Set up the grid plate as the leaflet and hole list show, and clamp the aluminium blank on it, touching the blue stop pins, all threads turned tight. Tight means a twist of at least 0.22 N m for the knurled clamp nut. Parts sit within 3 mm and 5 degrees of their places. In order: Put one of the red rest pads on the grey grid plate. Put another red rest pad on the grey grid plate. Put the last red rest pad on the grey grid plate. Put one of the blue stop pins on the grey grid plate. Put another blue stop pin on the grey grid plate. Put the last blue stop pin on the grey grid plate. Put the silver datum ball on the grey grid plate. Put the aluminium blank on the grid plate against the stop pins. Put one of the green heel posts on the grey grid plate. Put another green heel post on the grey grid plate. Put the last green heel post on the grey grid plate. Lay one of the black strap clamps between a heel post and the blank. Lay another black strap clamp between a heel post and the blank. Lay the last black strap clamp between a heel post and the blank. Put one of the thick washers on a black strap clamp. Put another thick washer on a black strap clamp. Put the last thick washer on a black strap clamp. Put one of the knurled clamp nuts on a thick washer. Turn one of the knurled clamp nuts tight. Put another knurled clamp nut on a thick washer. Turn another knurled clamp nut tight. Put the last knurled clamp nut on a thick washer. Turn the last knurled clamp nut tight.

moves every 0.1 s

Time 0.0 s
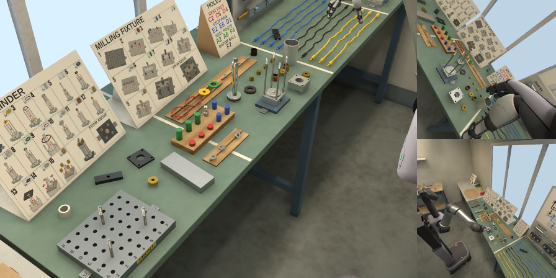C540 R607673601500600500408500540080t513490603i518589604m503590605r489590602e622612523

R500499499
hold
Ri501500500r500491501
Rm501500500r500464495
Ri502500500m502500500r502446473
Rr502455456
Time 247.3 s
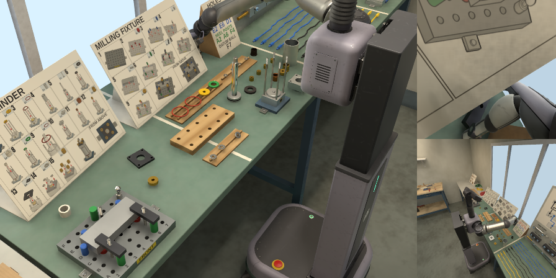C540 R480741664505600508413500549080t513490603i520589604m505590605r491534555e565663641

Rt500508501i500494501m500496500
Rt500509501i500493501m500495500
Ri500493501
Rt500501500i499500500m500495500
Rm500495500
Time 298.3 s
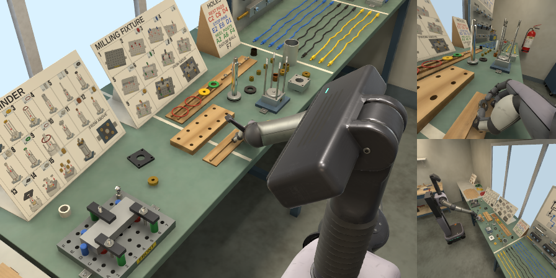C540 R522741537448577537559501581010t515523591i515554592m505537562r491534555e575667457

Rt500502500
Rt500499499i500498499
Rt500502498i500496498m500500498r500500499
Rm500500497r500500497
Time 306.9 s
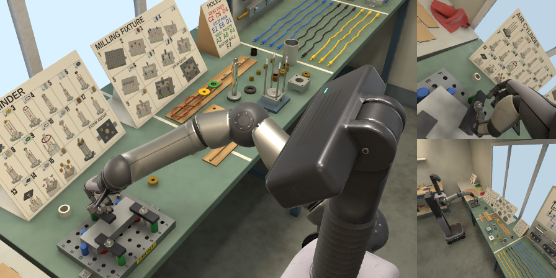C540 R432721446500600500426500568018t514518590i514561591m505537562r492534555e520649435

R501482499
R500488499
hold
hold
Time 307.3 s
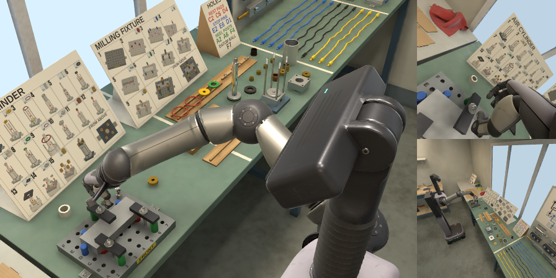C540 R432717446500600500426500568018t514518590i514561591m505537562r492534555e521647436

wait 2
Rt500499501i500501502m500500501
Rt500495507i500507509m499500510
Rt501486513i501517513m499512529
Rt501477512i504524510m499531539
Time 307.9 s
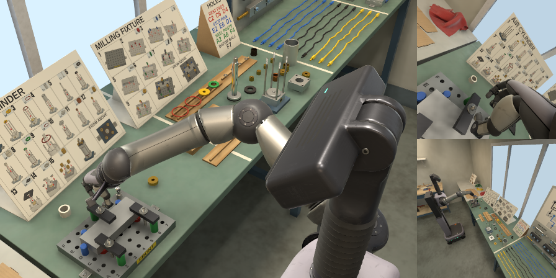C540 R432717446500600500426500568027t514513597i513569600m504537573r492534555e521647436

Rt499477506i506519504m501549532
Rt499485501i504509501m501538516
Rt498494499i503503500m501524502
Rt499497500i501502500m500512500
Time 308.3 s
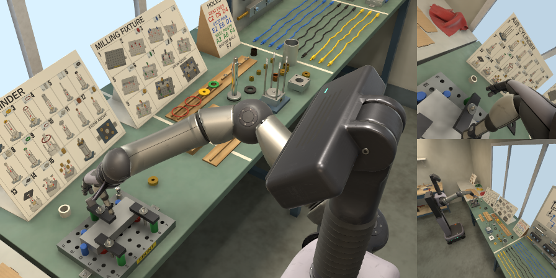C540 R432717446500600500426500568080t513491604i519588605m505583605r492534555e521647436

Rm500507500
hold
hold
R505499506500497500500t500510502i500492501m500492500
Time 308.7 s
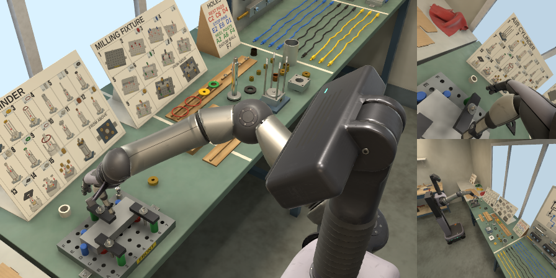C540 R432717446500600500426500568080t513489603i519589604m505589606r492534555e521647436

R511499514500494500500t500514502i500488501m500488500
R522499529500489500500i501487500
R530500542500484500500i501489500m500489500
R537505552500480500500t500504500i500488500m500488500e544514533
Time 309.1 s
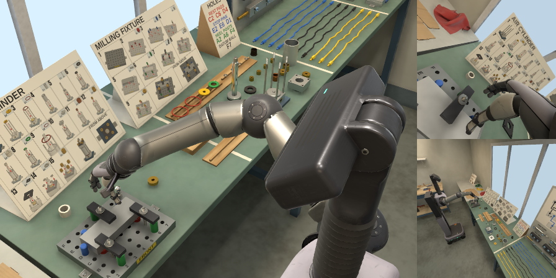C540 R437717454500600500420500560061t513502606i520575605m505577606r492534555e528647441

R541511557500479500500t500502499i500494500m500489500e548524534
R542518558500478500500t500502498i500495500m500495500
R541523557500479500500t500506499i500497500m500497500
R537526552501480500500t500498500i500499500
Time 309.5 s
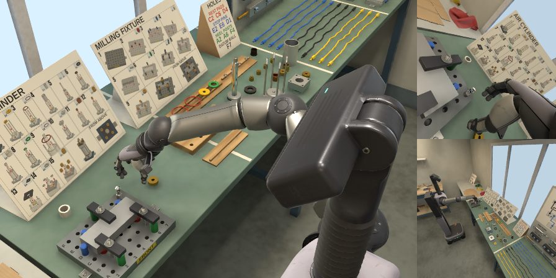C540 R451722473500600499408501538048t513507605i520567605m505567606r492534555e542656452

R532527544501483500500t500503500i500496500m500495499r500500499
R523523531501488500500t500503500i500499500m500499500r500500501
R515518519501492500500t500503500r500500501
R507510509t500504500i500501500r500500501
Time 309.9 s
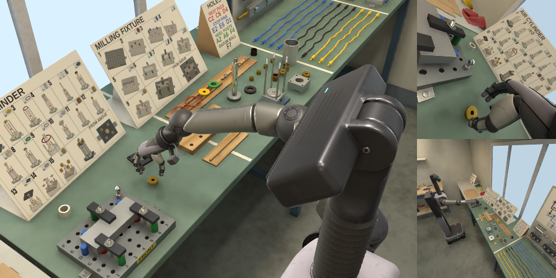C540 R459731486500600499403500523043t513509605i520565605m505565605r492534556e548666455

Rt500502500i500499500m500499500
Rt500506499i500497500m500497499r500500498
Rt500502500i500501500m500501500r500500499
Rm500501500
Ri500502500r500500501
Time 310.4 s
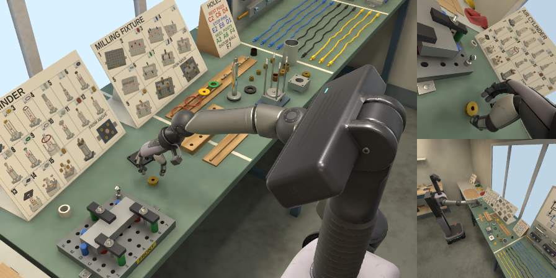C540 R460732487500600500402500522039t513513605i520565605m505565605r492534555e548667455

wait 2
R500503498
R500509498
R500517498
R500521499
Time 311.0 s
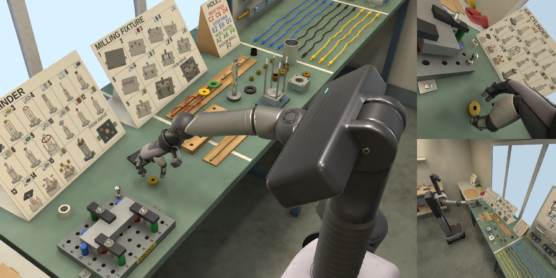C540 R460735487500600500402500521040t513513605i520565605m505565605r491534556e547668455

R500520499
R500515499
hold
hold
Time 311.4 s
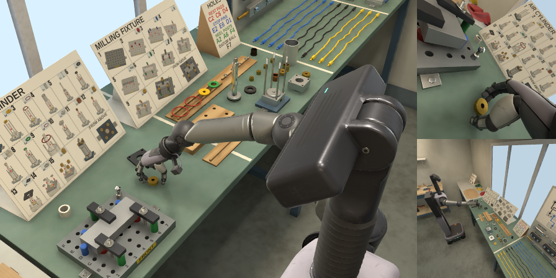C540 R460740487500600500402500522040t513513605i520565605m505565605r491534556e546671455

R500500499
Rt500505500i500496500m500496500
Rt500506500i500495500m500495500
Ri500495500m500495500
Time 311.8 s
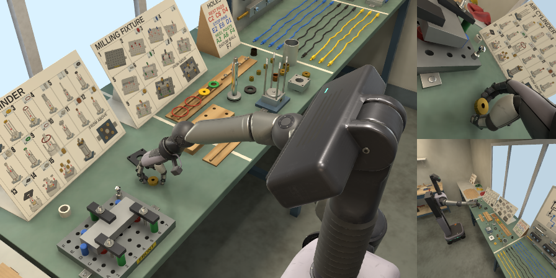C540 R460741487500600500402500522034t513516605i520563605m505562605r492534556e546671455

Rt500505500i500495500m500495500
Rt500505500i500495500m500495500
Rt500504499i500498500m500498500
Rt501515496i499493499m500493498r500500498
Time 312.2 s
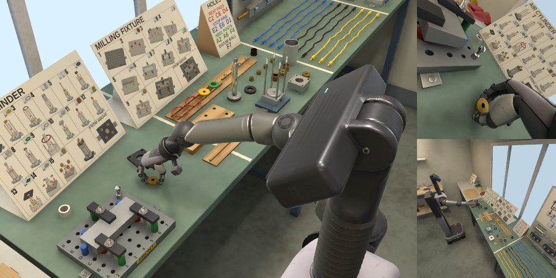C540 R460741487500600500402500522025t513520605i520558605m505558606r492534556e546671455

Rt502526490i498488496m500488495
Rt503528489i498486495m500486494r500500497
Rt502526490m500486494
Rt501518495i499490498m499489496r500500498
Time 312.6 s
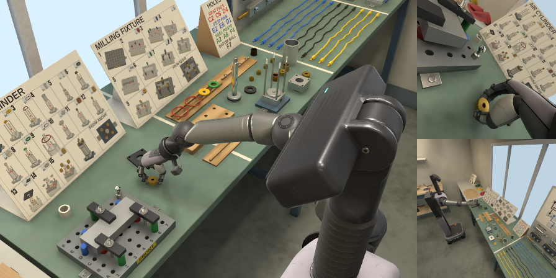C540 R460741487500600500402500522021t513523604i520556605m506557605r492534553e546671455

Rt501515496i499492498m499491497r500500498
Rt501513497i499494499m499492498r500500498
Rt501511497i499495499m500494498r500500498
Rt501510498i500496499m500495498r500500498
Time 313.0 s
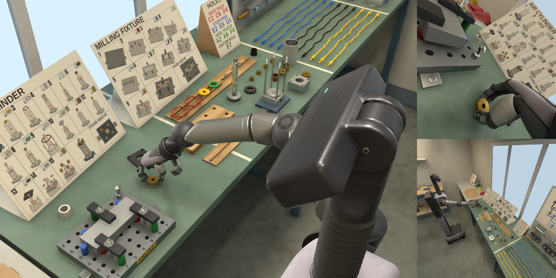C540 R460741487500600500402500522022t512522604i520556605m505557605r492534551e546671455

R500497497t501508498i500497499m501496498r500501498
R499493495500498500500t501507498r500501498
R497485486500494500500m500496499
R493476473500489500500t501509498m500495498r500501499e507492501
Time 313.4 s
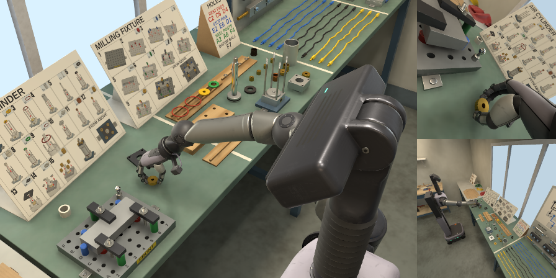C540 R459738485500600500402500518023t513521604i520556605m505558605r492535548e547669455

R489467459500482500500t502513497i499495499m499493498r500501499
R485462447500477500500t502515496i499494498m500492497
R483460438500473500500t502516495i499493498m500491497
R482463433500470500500t501518495i499492498m500490497
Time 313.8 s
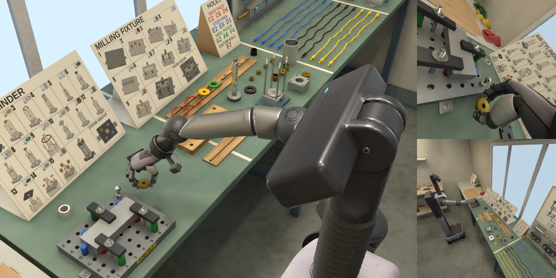C540 R455728470500600500400500496022t513522604i520556605m505557605r491536547e547666455

R481467429500469500500t502519494i498491498m499490496
R480473427500467500500t502520494m499489496e481497494
R480478425500467500500t502519494
R480482425500466500500t501517495i499492498m500491497
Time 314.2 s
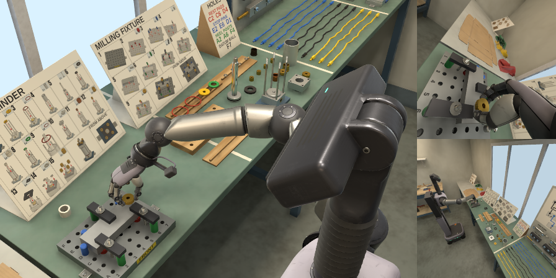C540 R449718447500600500408500460021t513523604i519556605m504557605r491536547e542663453

R481486428500468500500t501516496
R482490434500471500500t501514496i500493498m500492497
R486496448499477500500t501513496i499494498m500493497
R491501465499485500500t500512497i499495499m500494498
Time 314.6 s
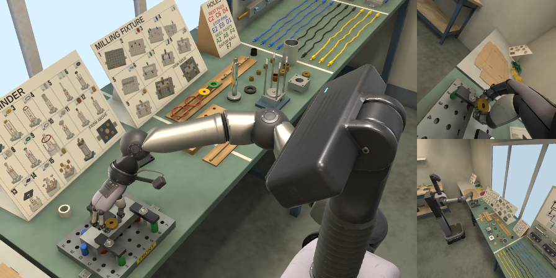C540 R442715423500600500429500430021t513522604i520556605m505557605r491536547e530663447

R495503480500491500500t500511497
R498502491t500509498i500496499m501495499
R500500496500499501500
R500500498
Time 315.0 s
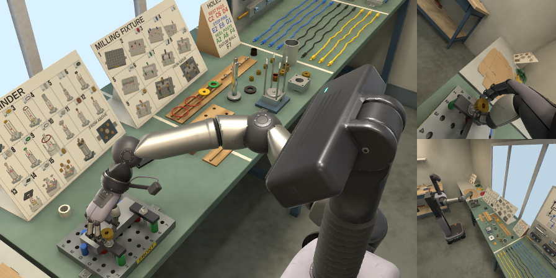C540 R442716420500600500433500426022t513522604i520556605m505557605r491536547e528664447

Rt500508498i499497499
hold
Rt501508498
Rt501509498
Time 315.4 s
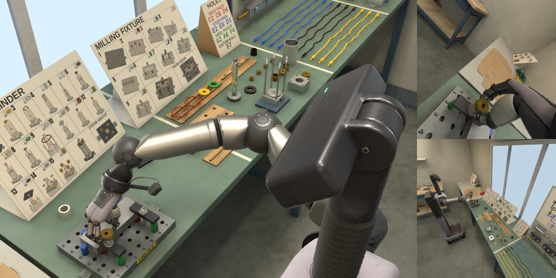C540 R442716420500600500432500426022t513521604i520556605m506557605r491536547e529664447

Rt501510498i499496499m499494498
Rt501511497
hold
Ri500495499
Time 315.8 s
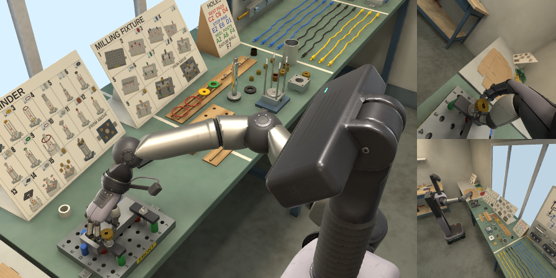C540 R442716420500600500432500426022t513522604i520556605m505557605r491536547e529664447

Rt501511497m500493497
R501499499t501512497
hold
R501500499i499495499
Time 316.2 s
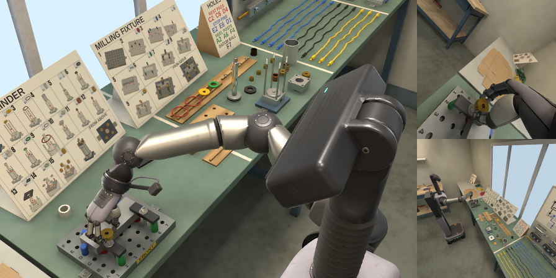C540 R442716420500600500432500426022t513522604i520556605m505557605r491536547e529664447

R501501499500500499500
R501502499
R501503499
R500505499
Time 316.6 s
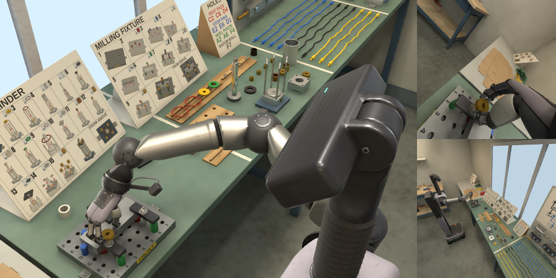C540 R442717420500600500432500426022t513522604i520556605m505557605r491536547e529664447

R500506498
R500505498
hold
R501501499
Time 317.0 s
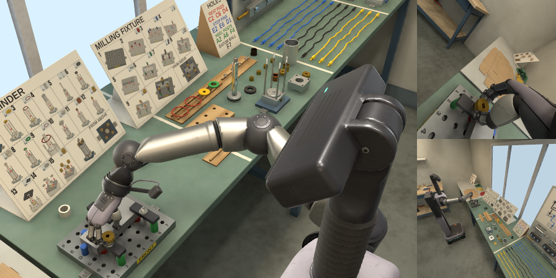C540 R442719420500600500432500426022t513522604i520556605m505557605r491536547e528665447

hold
hold
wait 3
Rt500511498
hold
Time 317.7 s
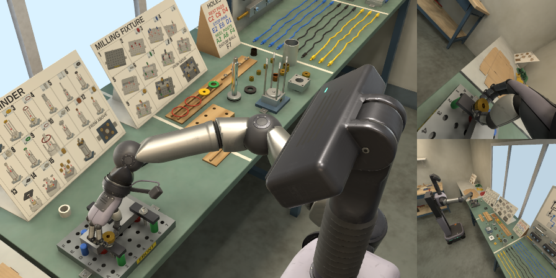C540 R442719420501600500432500426022t513522604i520556605m505557605r491536547e528665447

hold
R500500498
R500501498501501501500t501510498i499496499m500495499e501503501
R500502498500506501500t501508498i499497499e503500502
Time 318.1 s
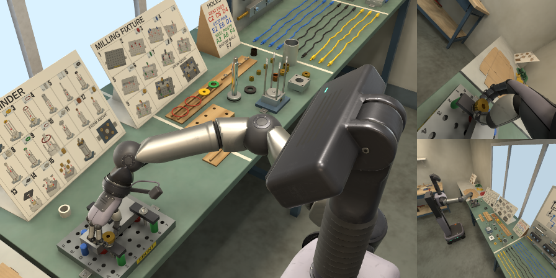C540 R442719420500600500432500427022t513521605i520556605m505557605r491536547e528665447

R500502499500513501500m500496499
R500501499500521500500t501507498i499498499
R499500499500527500500e509483502
R499500499500525500500i500497499
